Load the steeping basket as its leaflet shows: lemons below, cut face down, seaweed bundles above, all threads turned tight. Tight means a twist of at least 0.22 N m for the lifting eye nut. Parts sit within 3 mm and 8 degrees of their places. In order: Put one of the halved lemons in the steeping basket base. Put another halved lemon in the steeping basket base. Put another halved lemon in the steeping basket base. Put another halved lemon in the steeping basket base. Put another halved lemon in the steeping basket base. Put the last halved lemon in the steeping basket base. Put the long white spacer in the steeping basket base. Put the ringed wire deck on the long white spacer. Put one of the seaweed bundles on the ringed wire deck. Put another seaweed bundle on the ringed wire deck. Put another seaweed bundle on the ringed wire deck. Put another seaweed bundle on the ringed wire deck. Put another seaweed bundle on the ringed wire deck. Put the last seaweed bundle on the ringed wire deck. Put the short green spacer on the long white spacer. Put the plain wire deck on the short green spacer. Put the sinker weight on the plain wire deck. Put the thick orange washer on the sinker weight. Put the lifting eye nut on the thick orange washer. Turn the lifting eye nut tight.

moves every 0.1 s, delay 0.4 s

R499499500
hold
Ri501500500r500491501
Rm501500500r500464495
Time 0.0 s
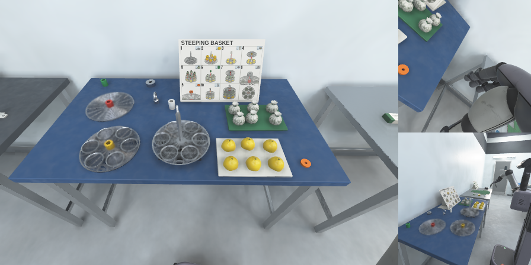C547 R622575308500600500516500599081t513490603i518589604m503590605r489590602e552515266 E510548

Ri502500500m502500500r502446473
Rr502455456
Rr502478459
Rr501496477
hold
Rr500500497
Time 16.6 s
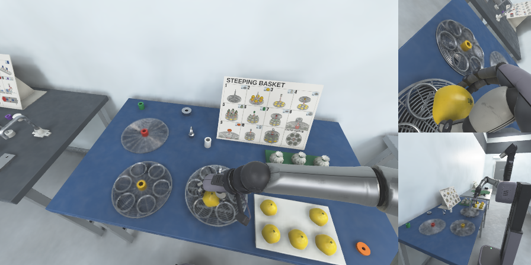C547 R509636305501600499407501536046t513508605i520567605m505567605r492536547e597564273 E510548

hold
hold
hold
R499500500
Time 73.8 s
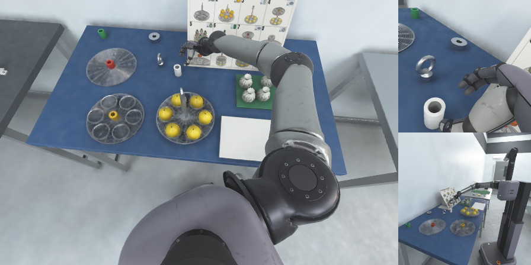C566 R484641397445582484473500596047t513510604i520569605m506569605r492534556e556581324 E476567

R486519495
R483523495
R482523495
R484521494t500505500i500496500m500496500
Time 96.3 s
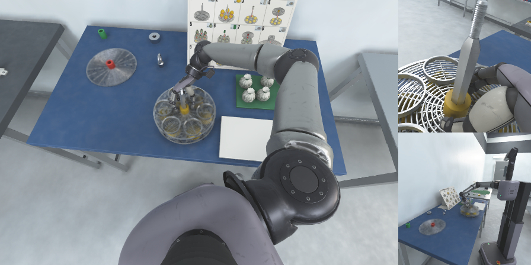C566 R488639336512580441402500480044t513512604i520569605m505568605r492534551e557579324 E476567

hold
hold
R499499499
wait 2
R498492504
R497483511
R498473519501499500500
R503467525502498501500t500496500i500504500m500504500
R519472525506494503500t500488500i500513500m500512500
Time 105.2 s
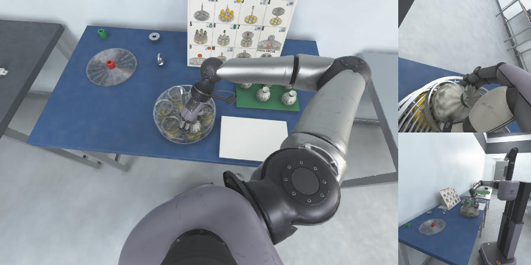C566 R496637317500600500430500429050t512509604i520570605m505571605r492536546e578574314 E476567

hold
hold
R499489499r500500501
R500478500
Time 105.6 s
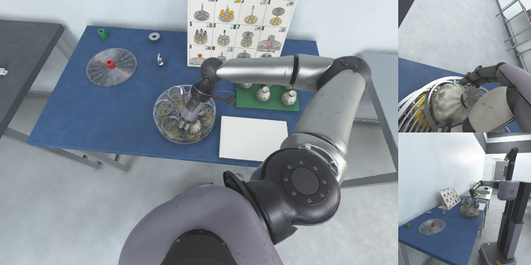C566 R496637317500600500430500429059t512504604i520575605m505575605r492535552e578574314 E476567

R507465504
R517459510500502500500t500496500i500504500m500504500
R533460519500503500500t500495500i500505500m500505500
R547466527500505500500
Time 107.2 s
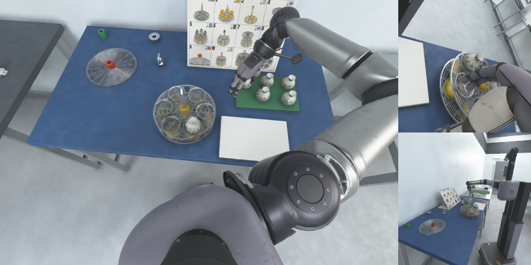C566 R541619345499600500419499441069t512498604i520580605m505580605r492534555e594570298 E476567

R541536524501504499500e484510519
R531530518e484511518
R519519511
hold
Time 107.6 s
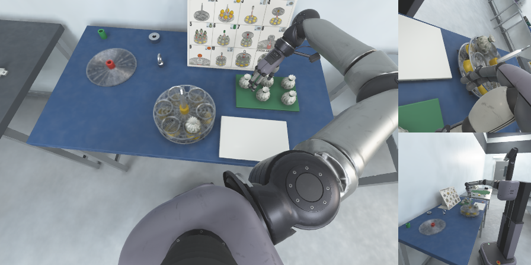C566 R559628356499600500416499446069t512498604i520580605m505580605r492534555e592570300 E476567

hold
R500501500
hold
hold
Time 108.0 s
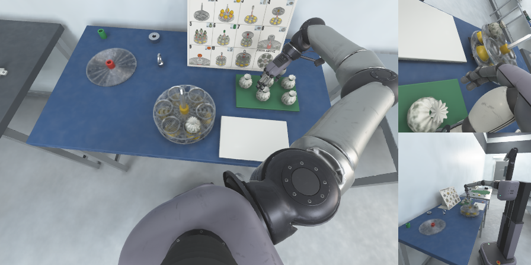C566 R569637361499600500414499448069t512498604i520580605m505580605r492534555e588573305 E476567

R499508500500501499500
R499517500
R499527499
R500533499
R500534499
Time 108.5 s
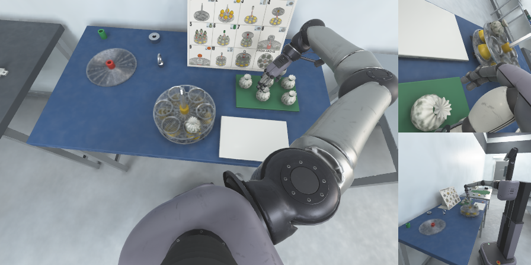C566 R569638362500600500414500448069t512498604i520580605m505580605r492534555e587574306 E476567

R500531499t500504500i500495500m500496500
R499522499t500505500i500494500m500495500
R499513500t500505500i500494500
Rt500505500i500494500m500495500
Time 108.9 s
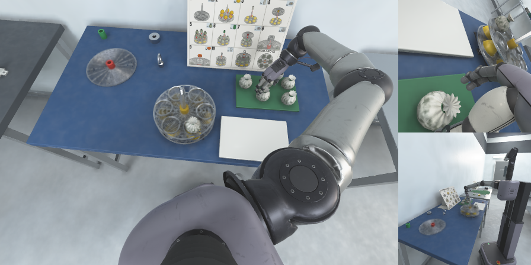C566 R569644362500600500414500449069t512498604i520580605m505580605r492534555e585576307 E476567

Rt500505500i500494500m500495500
Rt500505500i500494500m500495500
Rt500505500i500494500m500495500
Rt500505500i500499500m500495500
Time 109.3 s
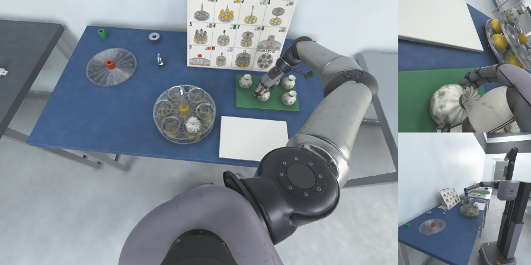C566 R569653362500600500414500449059t513503604i520574605m505575605r492534555e583579310 E476567

Rt500499500m500495500
Rt500502500i499499500m500499499
Rt500507500i499496500m500498499r500500499
Rt501513499i499494500m500496499r500500497
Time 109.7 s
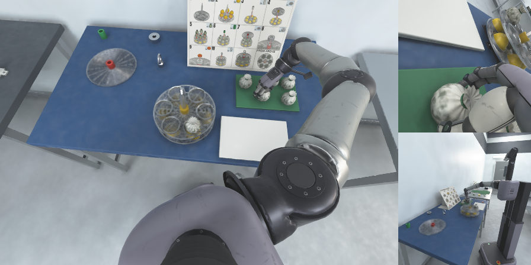C566 R569653362500600500414501449050t512507604i520569605m505570605r492534555e582579310 E476567

Rt501513499
R499497499t501513499i500493499m500494499
R499489499m500493499r500500498
R497479498i500493499r500500498
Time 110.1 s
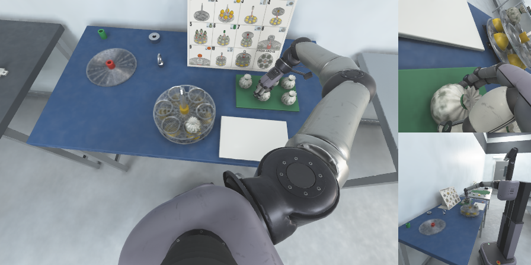C566 R569653362501600500414501449048t512507604i520568605m505569605r492534555e582579310 E476567

R487470493r500500498
R474465487
R458467480r500500498
R445470475
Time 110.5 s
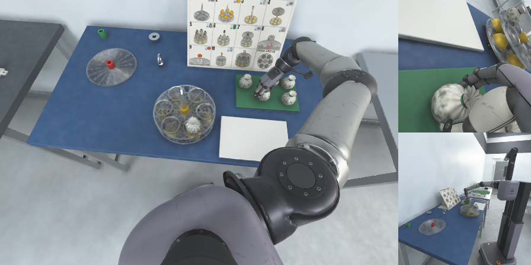C566 R569652362501600500414501449045t513510604i520567605m506567605r492534552e583579310 E476567

R437474472
R434476471r500501498
R433476470
R433477470
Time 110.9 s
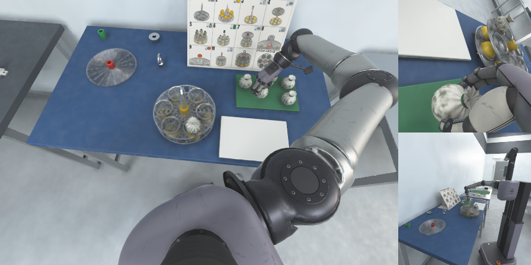C566 R562642358501600500414501449043t513510604i520566605m506566605r492534550e588574305 E476567

R432476469
R433476469t500510499r500501499e494499506
R433477469t500512499i499493500m500494499e491499510
R435479470e489499514
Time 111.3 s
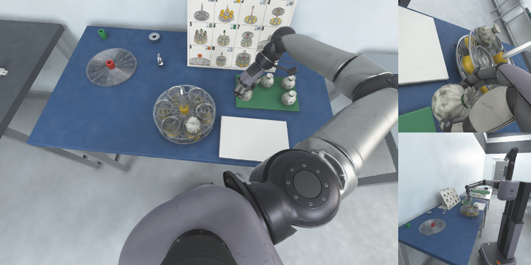C566 R542635350501600500414501449042t513511604i520566605m506566605r492535548e592572301 E476567

R442488473499501501500e487499516
R451498478
R467511485
R482519491500500501500
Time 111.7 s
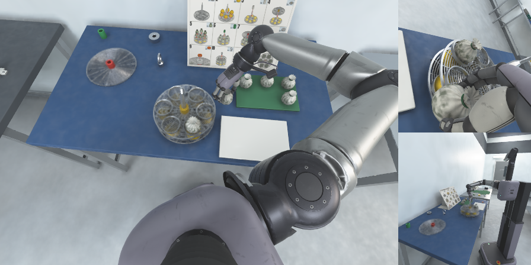C566 R522627340501600500414501449042t512511604i520565605m506566605r492536547e591570302 E476567

R493518496
hold
hold
R499501499
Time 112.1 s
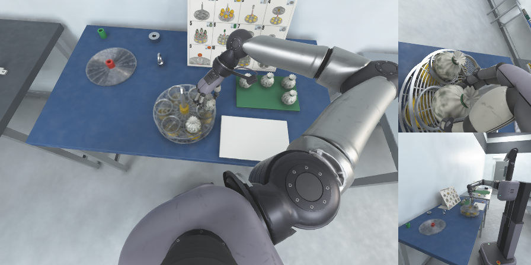C566 R508627334501600500414501450041t512512605i520565606m506565605r492536547e586570307 E476567

hold
hold
R498505499
R498510499
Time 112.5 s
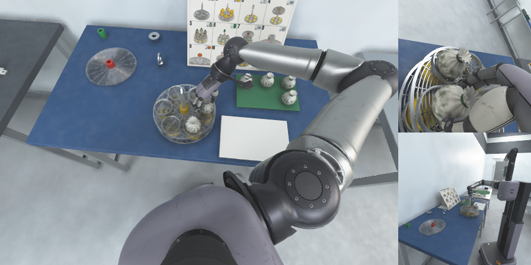C566 R507631333500600500414500449041t512512605i520565606m506565605r492536547e585571308 E476567

R498515499
R498516499t501509499i500495499m499496499
Rt500503500i500498500m500499500
Rt500499500i500501500m500501500
R499502499t500498500i500502500m500502500
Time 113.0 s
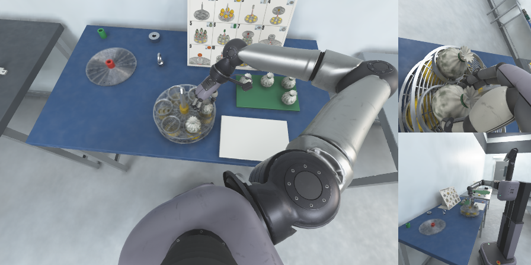C566 R507633333500600500414500449041t512512605i520565606m506565605r492536547e585571309 E476567

Rt500497500i500504500m500503500
Rt500496500i500504500m500504500
Rt500492500i500508500m500508500r500499504
Rt500495500r500498505
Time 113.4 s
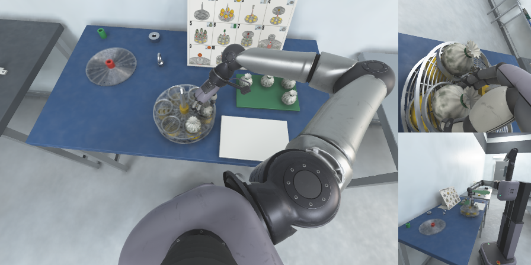C566 R507636333500600500414500450043t512510605i520566606m506566605r492536547e584572309 E476567

Rr500498507
hold
Rt501500500r500500504
hold
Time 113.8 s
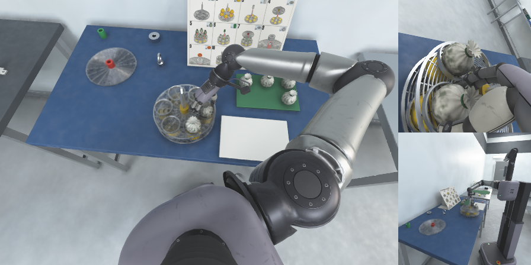C566 R507636333500600500414500449055t512505605i520572606m506572605r492535548e584572309 E476567

hold
R499490500
R500480500
R504467504500501500500
R509460509500503500500t500495500i500505500m500505500
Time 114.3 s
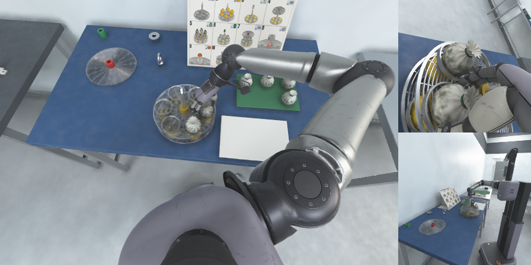C566 R507636333500600500414500449059t513503605i520575606m505575605r492534555e584572309 E476567

R521459520500507500500
R532463531500511500500
R542472541500514500500
R548480546500515500500
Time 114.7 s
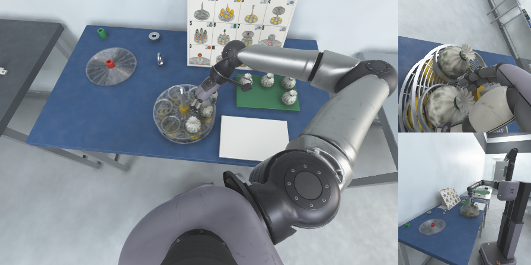C566 R507632334500600500414500450059t513503605i520575606m505575605r492534555e585571308 E476567

R550488549500516499500
R551494549500516499500
R551502549500517499500
R551510548500516500500
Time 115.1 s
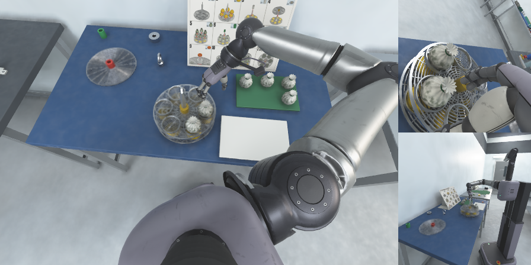C566 R515620342500600500409500458069t513498605i520580606m506580605r492534555e588569305 E476567

R549520546500516500500
R546529544501515499500
R541536539501513499500
R535541534501511499500
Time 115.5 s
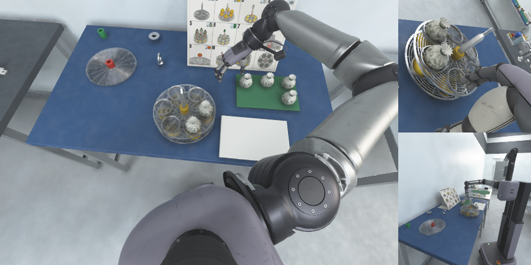C566 R530618357500600500404500474069t513498605i520580606m506580605r492534555e590568303 E476567

R527537526501509499500e483516515
R520531519501507499500
R512519511
R506510505
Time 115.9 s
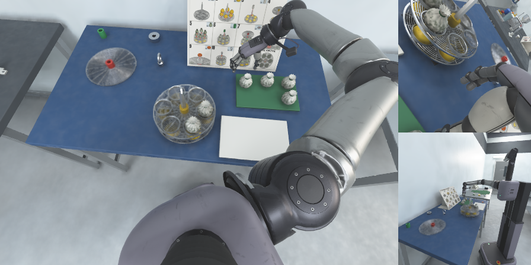C566 R544625371500600499401499490069t513498605i520580606m505580605r492534555e586569307 E476567

hold
hold
hold
hold
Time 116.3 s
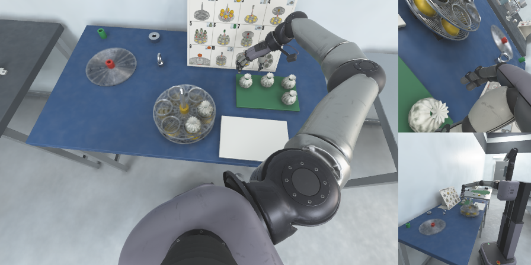C566 R552636379500600500400500498069t513498605i520580606m505580605r492534555e581574311 E476567

R499508498
R499517498
R499527497
R499533498
R499534498
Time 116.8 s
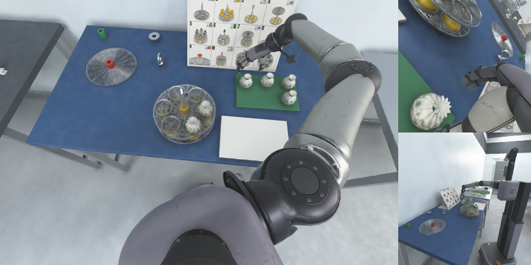C566 R552637379500600500400500498069t513498605i520580606m506580605r492534555e581574311 E476567

R500530499500501500500t500503500i500497500m500496500
R499521499t500504500i500496500m500495500
R499513499m500495500
R499506499500500500500t500504500i500496500m500495500
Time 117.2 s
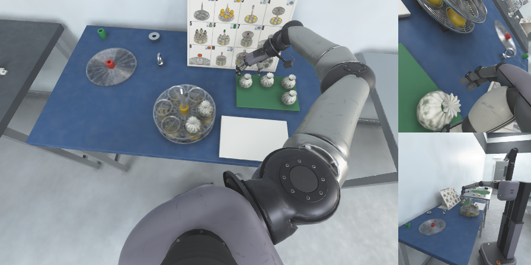C566 R552644379500600500400500498069t513498605i520580606m506580605r492534555e580576312 E476567

Rt500504500i500496500m500495500
Ri500496500m500495500
Rt500504500i500496500m500495500
Rt500504500i500496500m500495500
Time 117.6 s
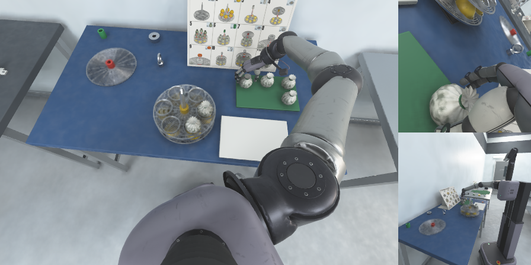C566 R552652379500600500400500499062t513502605i520576606m505576605r492534555e577580314 E476567

Ri500496500m500495500
Rt500499500i500495500m500501500
Ri500495500m500501500
Ri500495500
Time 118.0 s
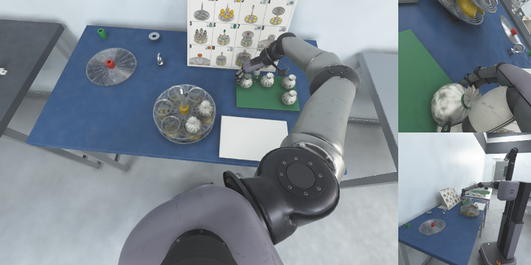C566 R552652379500600500400500499053t513505605i520572606m505570605r492534555e577580314 E476567

Rt500504500i500499500m500497500
R499497499t500510500i500499500m500495499r500500498
R499489499t501514499i499497499m500493498
R499478497m500495499r500500497
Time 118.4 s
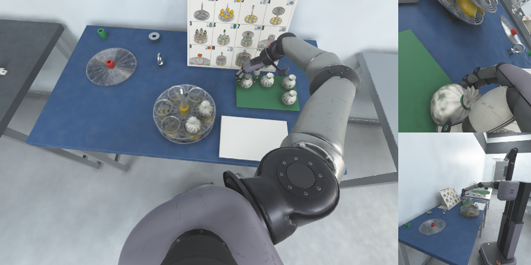C566 R552652379500600500400500499051t513505605i520567606m505570606r492534555e577580314 E476567

R496465491t501512499i499493499m500493499
R493455481t500511499r500500498
R488449469r500500498
R484447459r500500498
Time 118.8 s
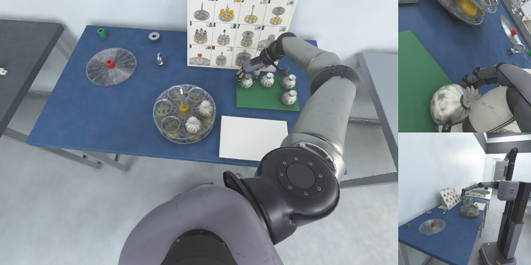C566 R552651379500600500400500499047t513508605i520567605m505567605r492534554e578579313 E476567

R480447453
R477448450r500500498
R471452448
R465458446
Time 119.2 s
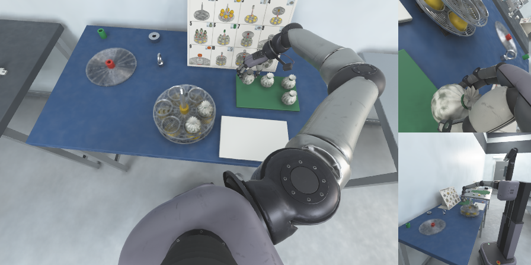C566 R551640375500600500400500499045t513509605i520566605m505566605r492534552e585574308 E476567

R458466446r500501498
R453474447e510497480
R447483449t501512499i500493499m500493499
R443491451
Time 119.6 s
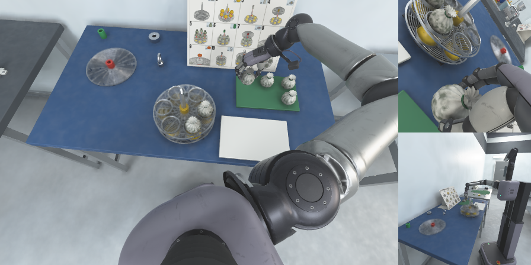C566 R545625360500600500400500499043t513509604i520565605m505566605r492534549e595571296 E476567

R440496452r500501499
R439498454
R437501457
R434503461
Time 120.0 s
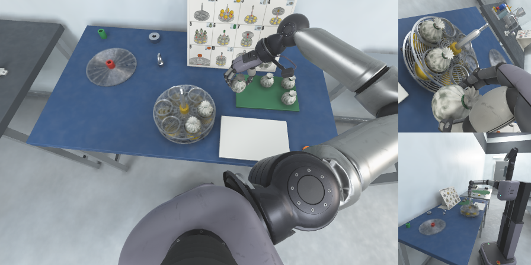C566 R532616344501600500400501499043t513510604i520565605m506565605r492535548e599571289 E476567

R431507468
R429511474
R428514481
R430517486
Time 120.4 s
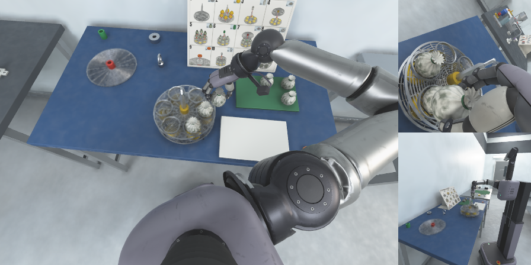C566 R514616330501600500400501499042t513510604i520564605m506564605r492536547e598570292 E476567

R440522490
R453527494501500501500
R470530496
R484530498
